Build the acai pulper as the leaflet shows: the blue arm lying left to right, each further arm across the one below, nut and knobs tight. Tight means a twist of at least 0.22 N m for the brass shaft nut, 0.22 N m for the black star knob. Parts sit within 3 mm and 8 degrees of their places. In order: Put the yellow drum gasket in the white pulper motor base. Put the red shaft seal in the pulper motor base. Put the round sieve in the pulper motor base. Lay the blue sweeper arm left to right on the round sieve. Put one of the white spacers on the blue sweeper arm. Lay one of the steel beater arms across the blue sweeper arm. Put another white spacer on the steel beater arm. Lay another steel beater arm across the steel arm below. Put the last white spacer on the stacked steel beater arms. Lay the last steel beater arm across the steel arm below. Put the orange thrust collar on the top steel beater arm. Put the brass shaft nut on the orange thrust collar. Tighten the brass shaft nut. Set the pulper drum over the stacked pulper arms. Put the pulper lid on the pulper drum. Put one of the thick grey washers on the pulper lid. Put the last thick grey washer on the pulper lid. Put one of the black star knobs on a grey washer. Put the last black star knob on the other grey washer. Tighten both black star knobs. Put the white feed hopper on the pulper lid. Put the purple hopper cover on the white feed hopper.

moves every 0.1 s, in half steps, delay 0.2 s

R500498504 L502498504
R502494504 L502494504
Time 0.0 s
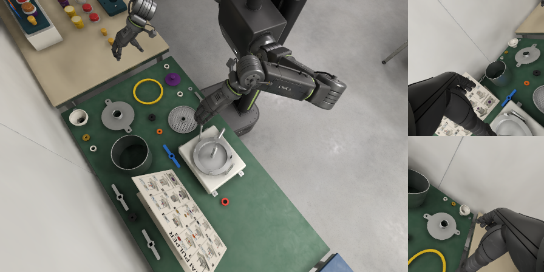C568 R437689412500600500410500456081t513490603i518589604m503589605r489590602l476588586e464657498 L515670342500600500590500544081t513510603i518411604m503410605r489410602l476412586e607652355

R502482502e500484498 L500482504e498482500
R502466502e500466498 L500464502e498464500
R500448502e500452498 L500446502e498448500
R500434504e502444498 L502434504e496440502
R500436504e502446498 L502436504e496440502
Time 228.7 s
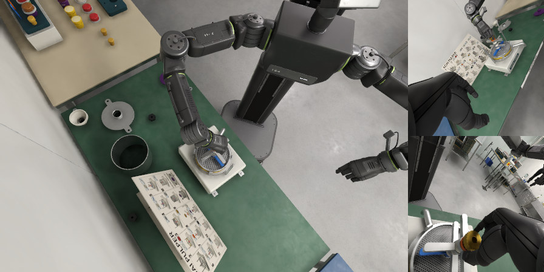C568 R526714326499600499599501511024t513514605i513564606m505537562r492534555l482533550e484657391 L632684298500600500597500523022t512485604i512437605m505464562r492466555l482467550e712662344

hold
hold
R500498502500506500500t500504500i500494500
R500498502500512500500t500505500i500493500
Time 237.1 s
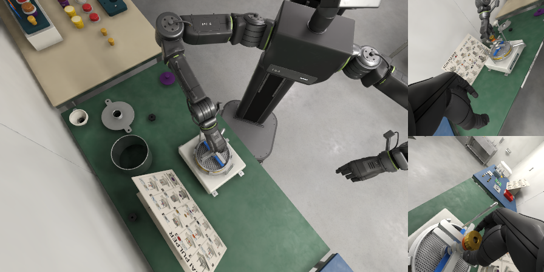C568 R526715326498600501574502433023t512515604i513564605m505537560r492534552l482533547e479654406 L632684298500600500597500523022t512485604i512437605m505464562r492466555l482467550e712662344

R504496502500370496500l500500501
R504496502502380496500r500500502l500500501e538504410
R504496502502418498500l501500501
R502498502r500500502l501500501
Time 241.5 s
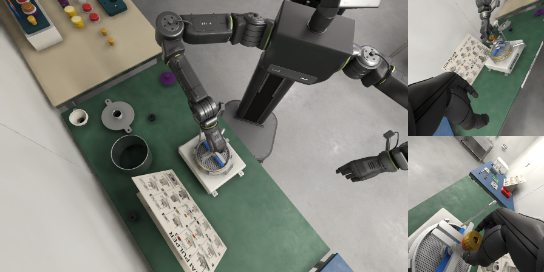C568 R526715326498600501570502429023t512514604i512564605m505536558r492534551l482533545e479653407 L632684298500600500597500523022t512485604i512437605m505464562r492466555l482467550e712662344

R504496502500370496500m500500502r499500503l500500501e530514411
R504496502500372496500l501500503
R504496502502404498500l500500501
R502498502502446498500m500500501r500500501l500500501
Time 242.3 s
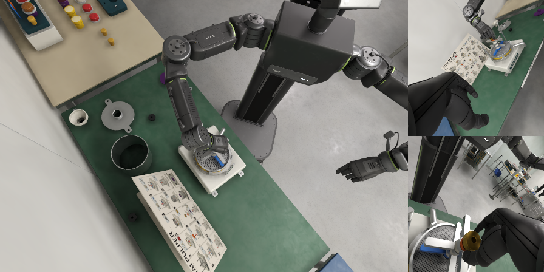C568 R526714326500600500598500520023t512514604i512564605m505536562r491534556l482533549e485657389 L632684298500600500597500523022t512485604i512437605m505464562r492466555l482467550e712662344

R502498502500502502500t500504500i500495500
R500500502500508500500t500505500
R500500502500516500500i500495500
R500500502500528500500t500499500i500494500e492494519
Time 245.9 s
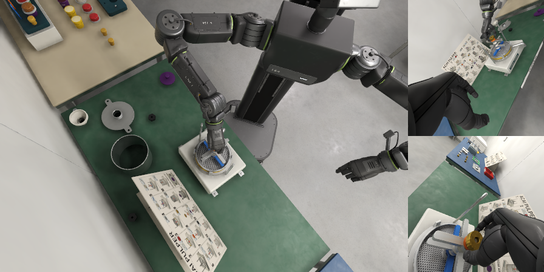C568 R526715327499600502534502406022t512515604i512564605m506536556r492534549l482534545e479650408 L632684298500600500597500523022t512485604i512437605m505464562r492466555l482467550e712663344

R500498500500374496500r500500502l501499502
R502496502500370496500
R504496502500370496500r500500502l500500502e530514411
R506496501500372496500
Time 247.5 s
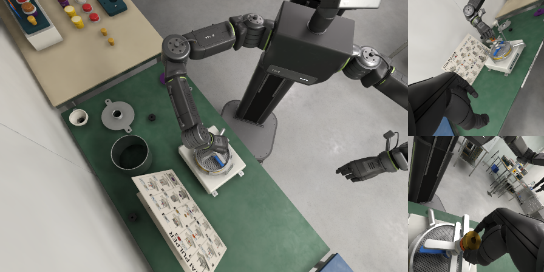C568 R526715326499600500599501512019t512516604i513560605m506536562r492534555l482532550e485657390 L632685298500600500597500523022t512485604i512437605m505464562r492466555l482467550e712662344

R498498502498616500500t503519496i502485495m500500497l501500498e473482579
R498498504498624498500t502519495i502484495r500500497
R500496504498622498500i502483495m500500497l501500498
R502496504496620498500t503517496m500500497r500500498l501500498
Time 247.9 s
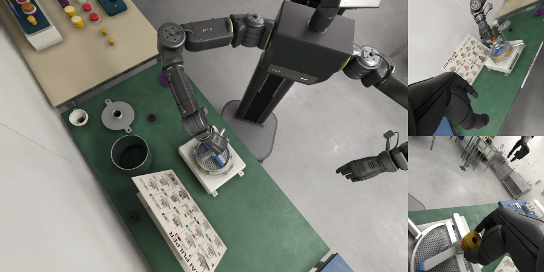C568 R526715326498600501586502449016t512519604i513559605m506537560r492534553l482533548e480654403 L632684298500600500597500523022t512485604i512437605m505464562r492466555l482467550e713662344

R504498504496620498500r500500498e496502522
R502496502496622498500m500500497r500500498l500500498
R502496502496626498500
R502496500494628501500t505516496m500500498r500500498l500500498
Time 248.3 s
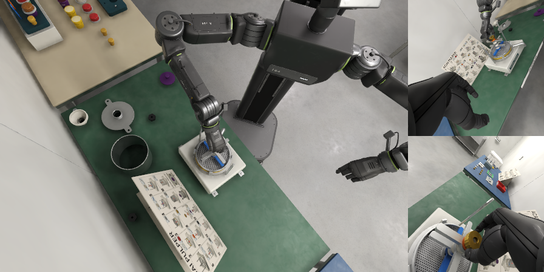C568 R526715327499600502532502405016t510519604i513559605m506537556r492534551l483533546e479653409 L632685298500600500597500523022t512485604i512437605m505464562r492466555l482467550e712662344

R502496500494630501500e527486419
R502496500496626502500m500501498r500501498l500501499e539460400
R502494502496596502500e540454414
hold
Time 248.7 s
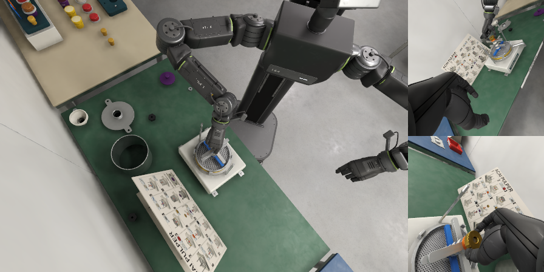C568 R526715326501600500458501409016t511520604i513559605m506537554r492534549l483533544e482651399 L632684298500600500597500523022t512485604i512437605m505464562r492466555l482467550e712662344

hold
R502496502500506502500t505516496r499501499l500501499
hold
hold
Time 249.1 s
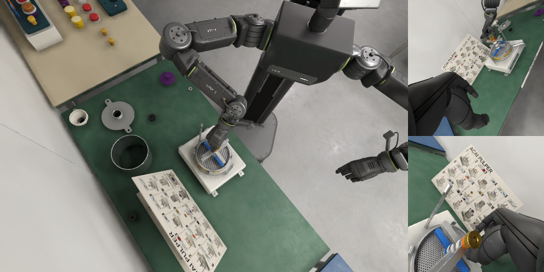C568 R526715326500600499439500421016t511519604i513559605m506538553r492535548l482534544e485647393 L632684298500600500597500523022t512485604i512437605m505464562r492466555l482467550e712662344

R502496500500496500500t503510498i502488497e504492498
R502496500500490500500t500502500i500498500e500488504
R502496502500478500500t500499500i500501500r501500500l500499501e495492514
R502496502500464502500t500499500i500502500
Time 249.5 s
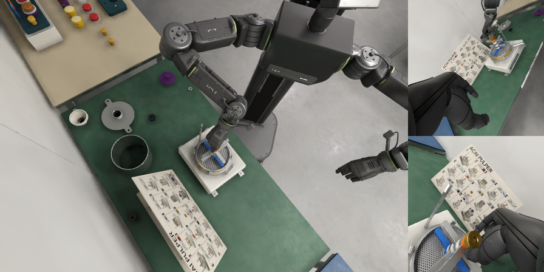C568 R526715326500600500439500421017t512519604i513559605m506538553r491535548l482535543e485647392 L632684298500600500597500523022t512485604i512437605m505464562r492466555l482467550e712662344

R500498502500434500500t500498500i500502500
R500500502500404500500t500498500i500502500
R498500502500382500500t500498500e469532579
R498498504500374500500
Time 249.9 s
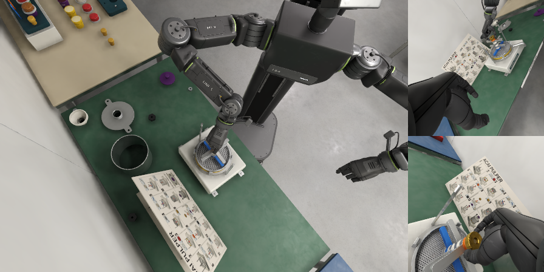C568 R527715326500600501470501405021t511516604i512563605m506538553r492535548l482534544e482647400 L633685298500600500597500523022t512485604i512437605m505464562r492466555l482467550e712662344

R498498502500374498500m500499504r499499504l500500502
R498496500498378498500t501499500m500500505r499499503l500500503e494516519
R498496496498380496500m500500505
R500496498498378496500m500500505r500500502
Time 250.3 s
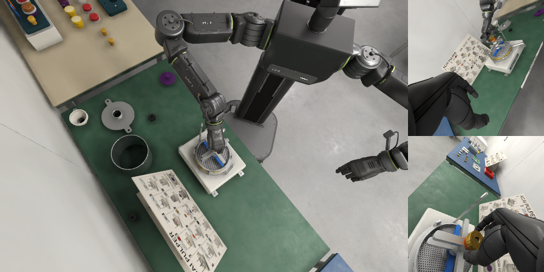C568 R526715327498600502542502409022t511515604i512564605m506537556r492534550l482534546e479650408 L632684298500600500597500523022t512485604i512437605m505464562r492466555l482467550e712662344

R500496500500374496500m500499504l500500501
R502496500500370496500l500500501
R504496502500370496500r500500502l500500501e529514415
R504496502502372496500m499500501l500500501
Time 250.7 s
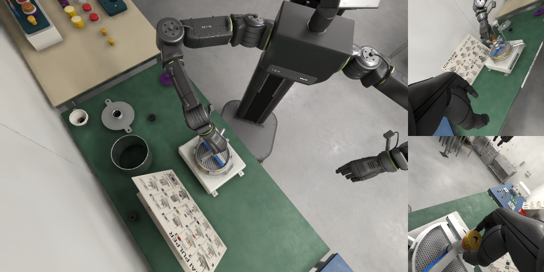C568 R526715326498600500592502460023t512515604i512564605m506536561r492534552l481534547e480656402 L632684298500600500597500523022t512485604i512437605m505464562r492466555l482467550e712663344

R504496502502404496500l501500501
R504496502502446498500r500500502l501500501
hold
Rl500500501
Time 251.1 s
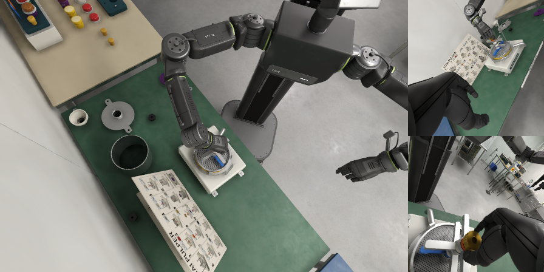C568 R526715326500600499599500516023t512515604i512564605m505536562r492534554l482533548e485657391 L632685298500600500597500523022t512485604i512437605m505464562r492466555l482467550e712662344

hold
hold
R500500502500506500500t500504500i500495500l500499501
R500500502500512500500t500505500
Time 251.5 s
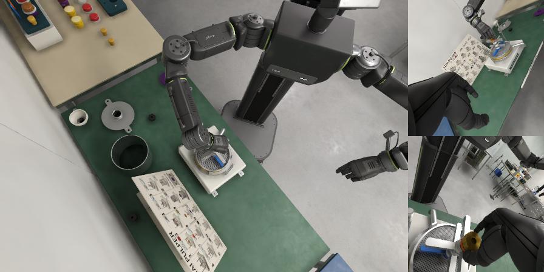C568 R526714326500600500598500520023t512515604i512564605m505536562r492534555l482533549e486657389 L632684298500600500597500523022t512485604i512437605m505464562r492466555l482467550e712662344

R500500502500524500500i500495500
R500500504500538500500t500499500i500494500e488494525
R500500504498568500500t501501500i500498500
R500500504498598500500t502508499i501492498m500500499l501500499
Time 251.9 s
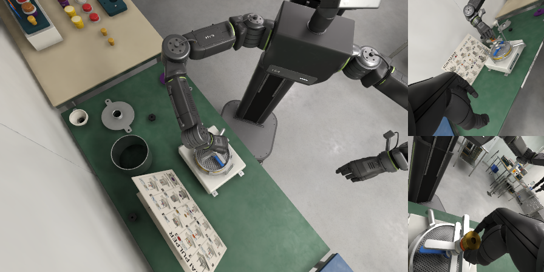C568 R526715326499600500600501508019t511516604i513560606m505536562r492534555l482533550e484657391 L632684298500600500597500523022t512485604i512437605m505464562r492466555l482467550e712662344

R498498502498618500500t503517497i502487496m501500498r500500497l501500498e473482579
R498498502498624498500t502520495i502483494m501500497
R500496502498624498500i502483495l501500498
R502496504498620498500i502481494m500500497r500500498l501500498
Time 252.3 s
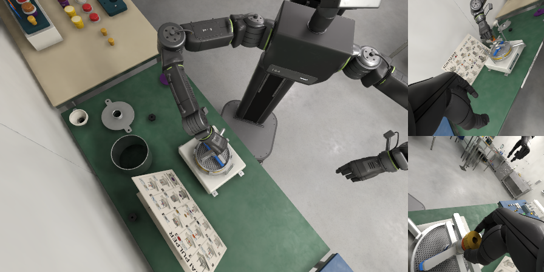C568 R526715326498600501586502449016t512518604i513559605m506536560r492534553l482533549e480654403 L632684298500600500597500523022t512485604i512437605m505464562r492466555l482467550e713662344

R504496504498620498500i503481495r500500498e494500525
R502496502496622498500t503517496m500500497r500500498l500500498
R502496502494626501500r500500498l500500498
R502494500494628501500
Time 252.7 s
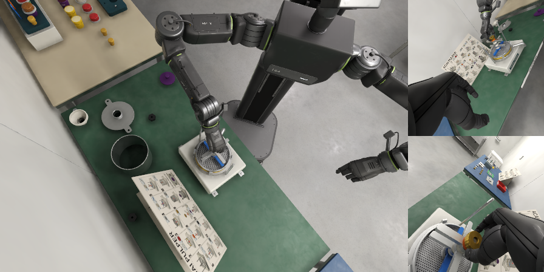C568 R526715327499600502540502408016t510519604i512559605m506536557r492534551l483533547e479652408 L632685298500600500597500523022t512485604i512437605m505464562r492466555l482467550e712662344

R502496500494630501500t505516496m500500497r500500498l500500498e525488421
R502496500496626500500e541460400
R502494500496596502500e540454414
Rt505516496m500501499r500501499l500501499
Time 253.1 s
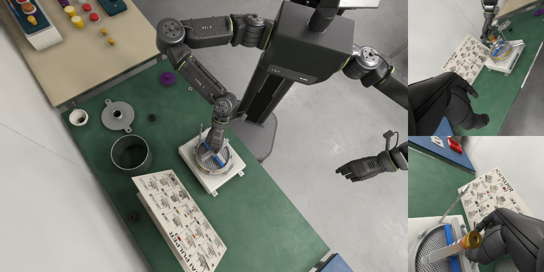C568 R526715326501600501458501409016t510520604i513560606m506536554r492534549l482533544e482651399 L632684298500600500597500523022t512485604i512437605m505464562r492466555l482467550e712663344

hold
R502496502500506502500
R502496502
Rt506517496i502480494m500501500r499501499l500501500
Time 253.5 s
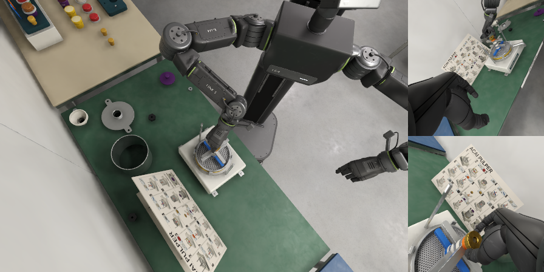C568 R526715326500600499438500421016t511519604i513559606m506537553r492535548l482534543e485648392 L632684298500600500597500523022t512485604i512437605m505464562r492466555l482467550e712663344

R502496502500498502500t503510498i501488497r500501499
R502496502500494502500t500502500i500498500m500499500r500499500l500499500e504490498
R502496502500488500500t500499500i501501500m500499500r500499501l500499500e499490506
R502496502500476500500t500499500i501501500
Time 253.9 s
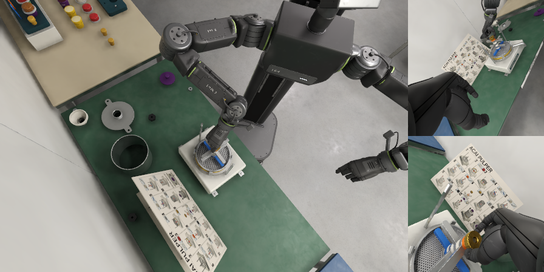C568 R526715326500600500439500421017t511519604i513559606m506538553r492536547l482534543e485647392 L632684298500600500597500523022t512485604i512437605m505464562r492466555l482467550e712662344

R500498502500456500500t500498500i501501500
R500500502500422500500t500497500i500502500
R498500502500396500500t500496500i500503500
R498500504500378500500t500498500m500500501l500500501e471528579
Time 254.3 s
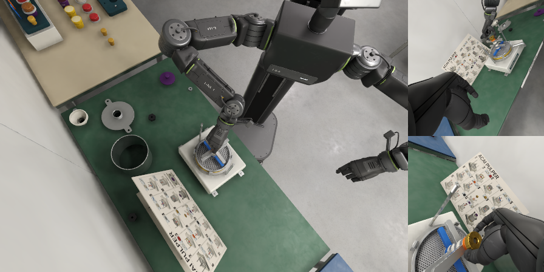C568 R527715326499600500460500408020t511517604i514562606m506537553r492534548l482533543e483647398 L633685298500600500597500523022t512485604i512437605m505464562r492466555l482467550e713662344

R498498504500374498500t501499500m500500505r500500503l501500503
R498498502500376498500i499500500m500499506r500499503l501499503
R498496498498380498500m500499506l501500504e497520506
R498494496498380496500t501500500m500500505r500500502l500500503
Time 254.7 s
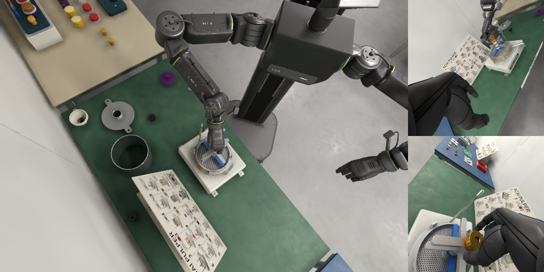C568 R526715327499600502522502402024t511515604i513565606m506537556r492534550l482533545e480650407 L632684298500600500597500523022t512485604i512437605m505464562r492466555l482467550e712662344

R500496498498376496500r500500502
R502496500500372496500
R504496500500370496500i500500499r500500502l500500502
R504496502500370496500e532514409
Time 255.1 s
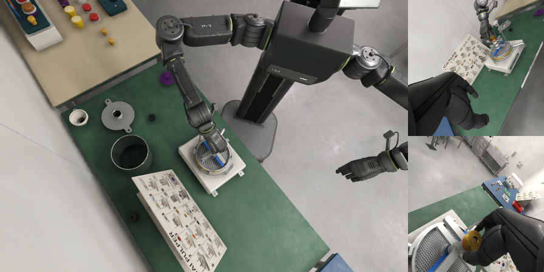C568 R526715326498600500586502448023t512514604i512564606m506536562r492534553l482533549e480655404 L632684298500600500597500523022t512485604i512437605m505464562r492466555l482467550e712662344

R504496502502380496500r500500502
R504496502502418498500
R502498502502458498500
hold
